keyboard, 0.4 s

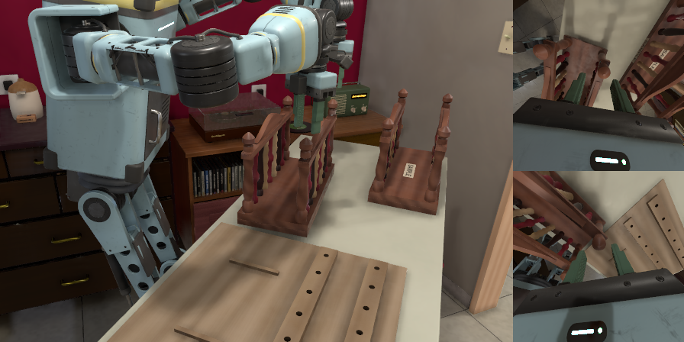R 117 303 905, 0 100 0, 59 0 -81, 46. L 221 288 1248, 0 100 0, 97 0 -24, 46. Base. Camera 585, 1 42 91, 100 -2 0

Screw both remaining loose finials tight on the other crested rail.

R> d1 f11 q1 L> d11 f17 s4 q28
